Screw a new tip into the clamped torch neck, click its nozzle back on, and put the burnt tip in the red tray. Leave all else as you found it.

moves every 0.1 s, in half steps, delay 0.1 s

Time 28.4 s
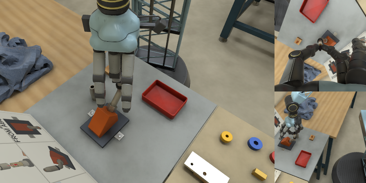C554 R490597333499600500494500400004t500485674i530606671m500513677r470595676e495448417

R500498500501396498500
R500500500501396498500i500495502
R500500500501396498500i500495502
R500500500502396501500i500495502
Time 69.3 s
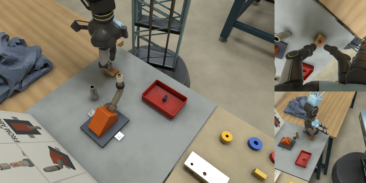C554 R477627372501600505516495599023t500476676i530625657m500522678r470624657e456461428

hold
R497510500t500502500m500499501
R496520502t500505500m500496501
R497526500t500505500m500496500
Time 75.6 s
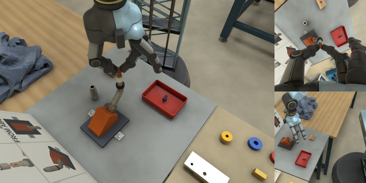C554 R490593333502600503598498521002t500486675i530595676m500512678r470595676e479452421

R500500500499600504500
R502500501499600504500
R502500501499600504500
R502500501498602503500
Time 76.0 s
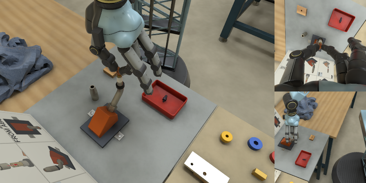C554 R489594333501600502587500451002t500486675i530595676m500512678r470595676e488449419

R502500501498602503500
R502500501499600502500
R500500500499600502500
R500500500499600502500
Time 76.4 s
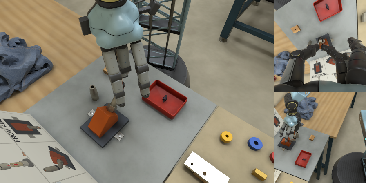C554 R489594333500600501541501409002t500486675i530595676m500512678r470595676e497447418

R503500500499600502500
R503500500499600502500
R501500498499600502500
R501500498499600502500
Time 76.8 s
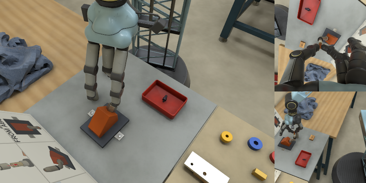C554 R489594333500600500470500404002t500486675i530595676m500512678r470595676e506446417

R501498498500600500500
R501498498500600500500
R501498498499600502500
R501496498499600502500
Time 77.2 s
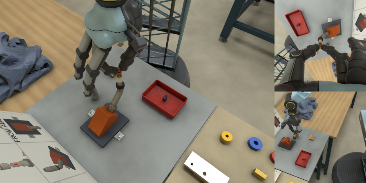C554 R489594333500600500410501456002t500486675i530595676m500512678r470595676e513446415

R501496498499600502500
R501496498500600500500
R500494500500602500500
R498494499500602500500
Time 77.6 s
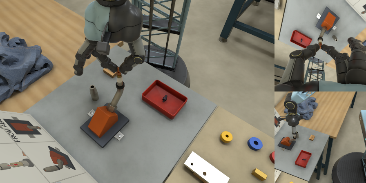C554 R490594333500600500403500526002t500486675i530595676m500512678r470595676e522447413

R498494499499600502500
R498494499499600502500
R500494500500600500500
R500496500500592500500
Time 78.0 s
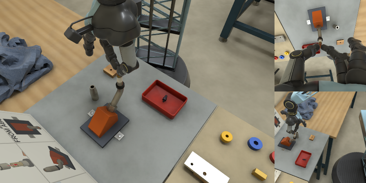C554 R490593333500600500445500584001t500487675i530595676m500511677r470595676e530449411

R500498500500556500500
hold
R498498499500502500500
hold
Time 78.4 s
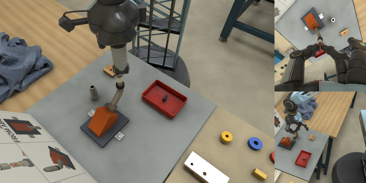C554 R490593333501600500477500597001t500487675i530595676m500511677r470595676e535450410

hold
R500500500500500500500
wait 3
R500498500500498500500t500514494i500499500m500476488r500499500
R500498500500494500500t500506498i500499500m500490496
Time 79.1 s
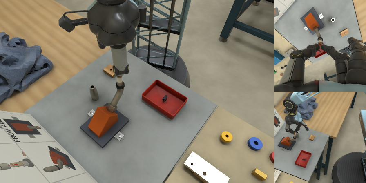C554 R490593333500600500477500597001t500487675i530595676m500511677r470595676e536450410

R498498499500490500500t500499500i500501500m500500501r500501500
R498498499500484500500i500501500m500501500r500501500
R500498500500472500500
R500500500500456500500t500499500m500500499
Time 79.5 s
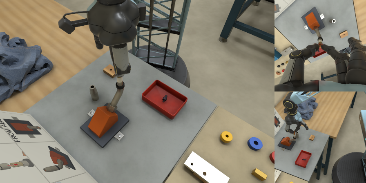C554 R489593333500600500468500595005t500485675i530596676m500514679r470596676e535450410

R500502500500432500500t500497500m500501499
R500504500500412500500t500493500i500508496m500506499r500508496
R500502500500402500500t500492500i500517491m500508500r500516491
R500502500500400500500t500495500i500519489r500517490
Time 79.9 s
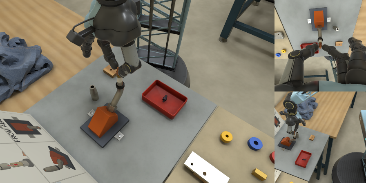C554 R490593333500600500425500566013t500481675i530600674m500517677r470600675e530449411

R500502500500400497500i500516489m500503500r500515490
R500502500501400498500i500512491r500512491
R499502502501400498500i500509492r500511491
R502502501500400500500i500506495
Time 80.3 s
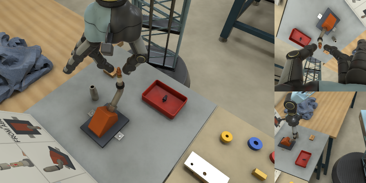C554 R489594333500600500400500500020t500477675i530621661m500521678r470619662e521447413

R500502500498400499500
R500502500501400498500i500504496r500502498
R499502502501400498500i500502498
R500504500501400498500i500502498
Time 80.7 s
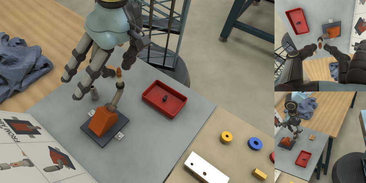C554 R490594333500600500425500434020t500477675i530623659m500521677r470624657e513446415

R500502500500400500500i500504497
R500502500500400500500
R500502500501400498500i500502498
R499504502501400498500
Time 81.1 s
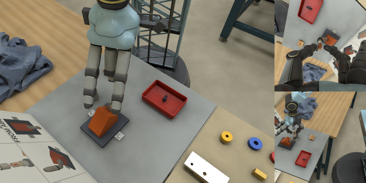C554 R490595333499600500487500401020t500477675i530625657m500521677r470625657e505446417

R497504500501400498500
R500502500501400498500
R500502500500400500500
R500504500500400500500
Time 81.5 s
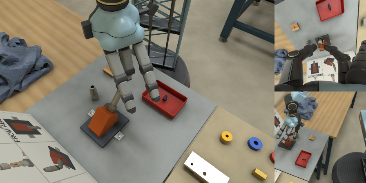C554 R490595333500600500556500417020t500477675i530625656m500521677r470625657e497447418

R500504500501400498500
R500502500501400498500
R500502500501398498500
R500504500500396500500
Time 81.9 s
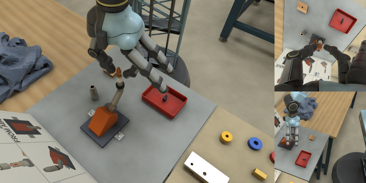C554 R490596333500600500597500476020t500477675i530625656m500521677r470625657e488449419

R500504500500396500500
R500504500501396498500
R500502500501398498500
R500504500501400498500
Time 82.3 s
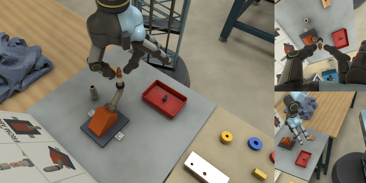C554 R490596333500600500587500549020t500477675i530625656m500521677r470625657e478452421

R500502500500418500500
R500502500500456500500
hold
hold
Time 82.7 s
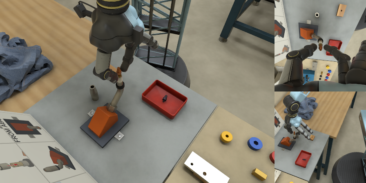C554 R490597333500600500556500583020t500477675i530625656m500521677r470625657e471455422

hold
Rt500502500m500498500
R500500500500504500500t500504500m500496500
R500500500500506500500m500496501
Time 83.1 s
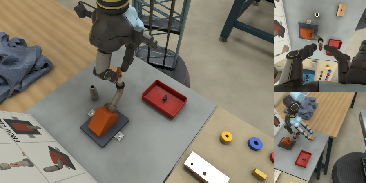C554 R490597333500600500557500582019t500478675i530625656m500520677r470625657e471455422

R500500500500506500500t500504500m500496500
R502498501500508500500t500504500m500496500
R502498501500514500500t500504500m500495500
R500500500500528500500t500504500m500495500
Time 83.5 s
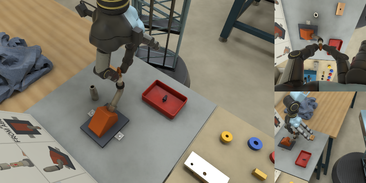C554 R490597333500600500561500579010t500482676i530625656m500516678r470625657e472455421

R500500500500544500500t500506498i500498502m500490496r500499501
R499500502500568500500t500519491i500494505m500470484r500494505
R499500502499588502500t500531482i500493506m500454468r500493506
R500498500499600502500t500534479i500493506m500451464r500492506
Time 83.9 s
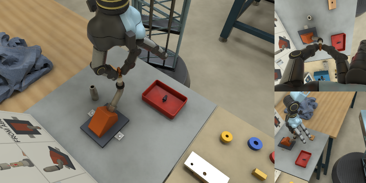C554 R490597333500600500586500550006t500484675i530622660m500513677r470621660e476453421

R500498500499602502500t500534479i500492506m500450464r500492506
R500496500500604500500i500492506m500451465r500492506
R502496501500604500500t500534480i500492506r500492505
R502496501499604502500i500492505r500492505
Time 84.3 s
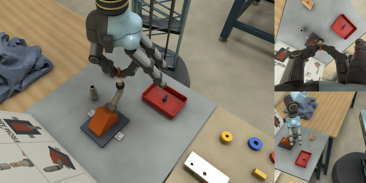C554 R489597333500600500598500479004t500485675i530613667m500513677r470612667e485450419

R502496501499604502500i500493505r500492505
R502496501499604502500r500492505
R502496501499604502500i500496502r500492505
R503496500499604502500i500502499r500493503
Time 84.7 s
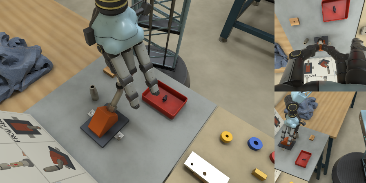C554 R489597333500600500557500418004t500485675i530606672m500513677r470602673e494448417

R503496500500604500500i500502498
R503496500500604500500i500499500r500497501
R503496500500604500500
R503496500500604500500i500495503r500498501
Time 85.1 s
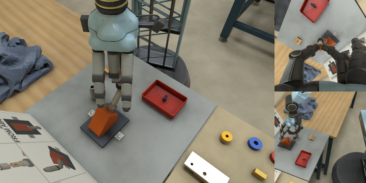C554 R489597333500600500486500401004t500485675i530604672m500513677r470596675e503447416

R501496498500604500500i500495503
R502496497502604501500
R502496497502604501500
R501496498499604502500
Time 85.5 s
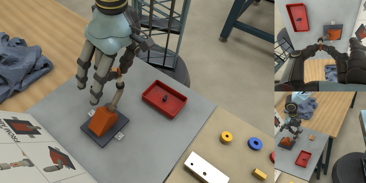C554 R489598333500600500422501437004t500485675i530599675m500513677r470595676e512447414

R501496498499604502500
R500494497500604500500
R500494497500604500500
R500494497500604500500
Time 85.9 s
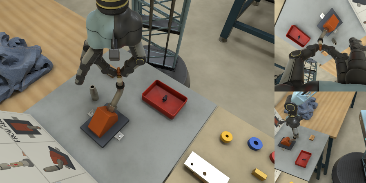C554 R490598333500600500400500498004t500485675i530599675m500513677r470595676e520448412

R500494497499604502500
R500496497499606502500
R498494499500606500500
R498494499500604500500
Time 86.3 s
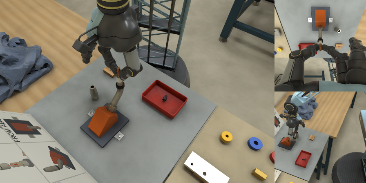C554 R490598333500600500433500574004t500486675i530599675m500513677r470595676e530450409

R497494500500588500500
R497494500499550502500
hold
hold
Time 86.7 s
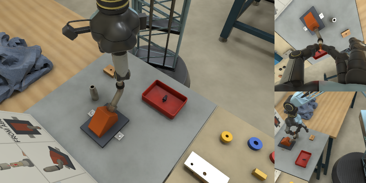C554 R490598333500600500477500597004t500486675i530599675m500513677r470595676e537453407

R499500502500500500500
hold
hold
hold
R500500500500500500500
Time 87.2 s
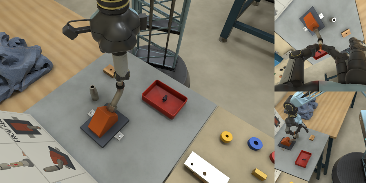C554 R490598333500600500478500597004t500486675i530599675m500513677r470595676e538453407

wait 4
R497496500500496500500t500520491m500469484
R497494500500492500500t500502499m500497499
R497494500500490500500t500499500m500500501
R497496500500486500500m500500499
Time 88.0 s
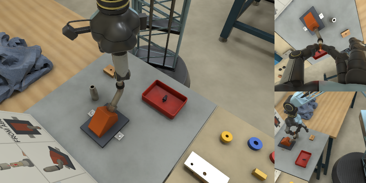C554 R490598333500600500475500597006t500485675i530599675m500514678r470595676e538453407

R497498500500472500500t500500499m500500499
R499498502500454500500t500500499m500500499
R499498502500430500500t500497499m500503499
R500498500498408499500t500497499m500503499
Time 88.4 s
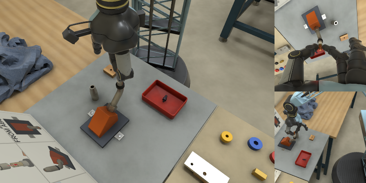C554 R490597333500600500461500592010t500483675i530599675m500516678r470595676e535452408

R500500500501398498500t500497499
R500500500501396498500t500498500i500503498m500502500r500504498
R502500501501394498500t500498501i500514492m500502501r500516492
R500500500498394499500i500519487r500517491
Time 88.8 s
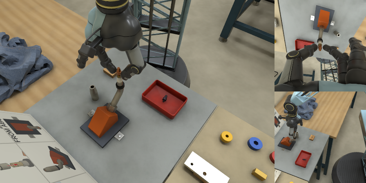C554 R489597333500600500413499550016t500479674i530599675m500519677r470595676e526449410

R499500502498396499500i500517488r500516490
R500498500500396500500t500499501i500510492r500513490
R500498500501396498500r500512490
R500500500501396498500i500505496r500509493
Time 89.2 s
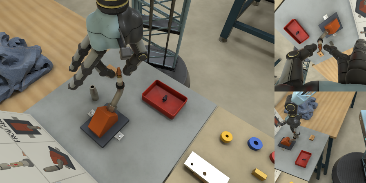C554 R490597333500600500405500468019t500478675i530618663m500520678r470615665e517448413

R499502502501396498500i500504496
R500500500500396500500r500502498
R500500500500396500500i500504496
R500500500501396498500r500501499
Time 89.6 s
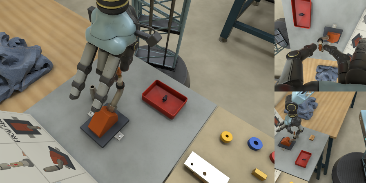C554 R490597333500600500445500416020t500477676i530621660m500520678r470625657e508447414

R499500502501396498500r500503497
R500500500501396498500r500503497
R500500500500396500500r500504496
R500500500500396500500i500505496r500503497
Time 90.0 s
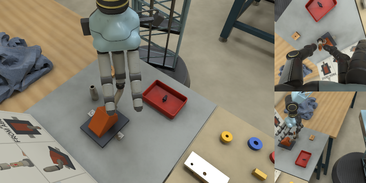C554 R490597333500600500526500403020t500477676i530621660m500520678r470621660e500448416

R500500500501396498500r500503497
R500500500501396498500i500503497
R498500499500396500500
R500500500500396500500r500503497
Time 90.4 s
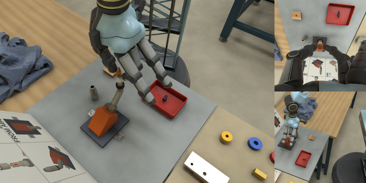C554 R490597333500600500585500447020t500477676i530625657m500520678r470619662e491449418

R500500500501396498500
R500502500501396498500r500503497
R498500499500398500500r500503497
R500500500500400500500
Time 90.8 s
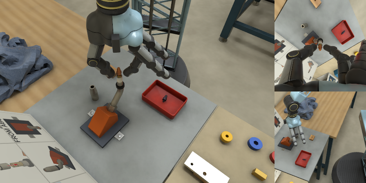C554 R490597333500600500598500520020t500477676i530625656m500520678r470617663e481451420

R500500500501400498500
R500502500501412498500
R500500500500448500500r500506495
hold
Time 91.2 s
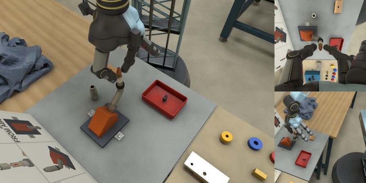C554 R490597333500600500562500578020t500477676i530625656m500520678r470616665e472455421

hold
Rr500505496
Rt500502500m500499500r500507494
R500500500500504500500t500505500m500496500
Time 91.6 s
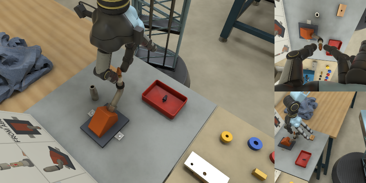C554 R490597333500600500556500583020t500477676i530625656m500520678r470618663e471455421

hold
R500500500500504500500t500505500m500496500r500501499
R500500500500506500500t500505500m500496500
R500500500500510500500t500505500m500499500
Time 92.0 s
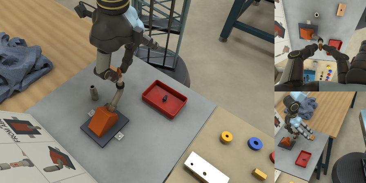C554 R490597333500600500558500581012t500482676i530625656m500517678r470625657e472455421

R500500500500518500500t500502499i500499501m500497499
R500500500500530500500t500515493i500495504m500476489r500497502
R499500502500548500500t500528484i500493506m500458474r500494505
R500498500500574500500t500534479i500493506m500450465r500493506
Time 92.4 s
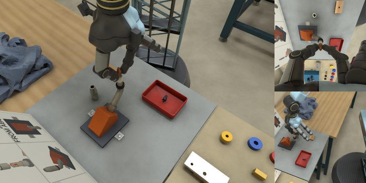C554 R490597333500600500568500573007t500484676i530624658m500515677r470624658e473454421

R500498500499596502500i500492506r500492506
R502498501499604502500t500534480i500492506r500492506
R502496501499604502500i500492506r500492506
R502496501500604500500i500492505r500492505
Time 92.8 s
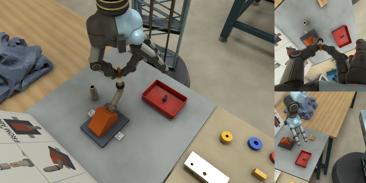C554 R489597333500600500598500520004t500486675i530614665m500513677r470614665e481451419

R502496501499604502500i500492505r500492505
R502496501499604502500i500492505r500492505
R502496501499604502500i500492505r500492505
R503496500500604500500
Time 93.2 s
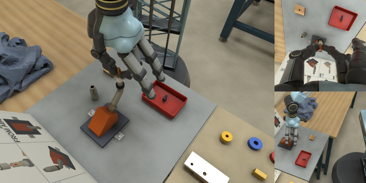C554 R489598333500600500590500456004t500486675i530606671m500513677r470606671e491449418

R503496500500604500500
R503496500499604502500
R503496500499604502500
R503496500499604502500
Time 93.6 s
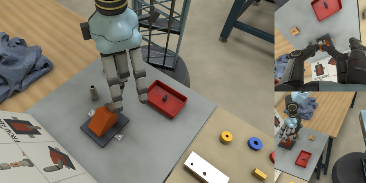C554 R489598333500600500527500404004t500486675i530599675m500513677r470599675e499448416

R501496498500604500500
R501496498500604500500
R501496498500604500500
R501496498502604501500
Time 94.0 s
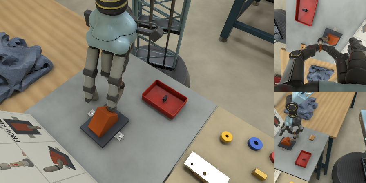C554 R489598333500600500454500411004t500486675i530599675m500513677r470599675e508447414

R501496498502606501500
R501496498499606502500
R500496497499604502500
R500496497500604500500
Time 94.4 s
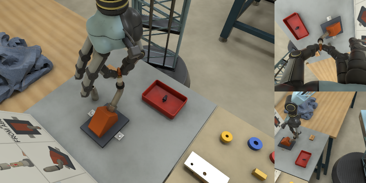C554 R490598333500600500405500467004t500486675i530599675m500513677r470599675e517448412

R500494497500604500500
R498494499500604500500
R498496499499604502500
R498496499499604502500
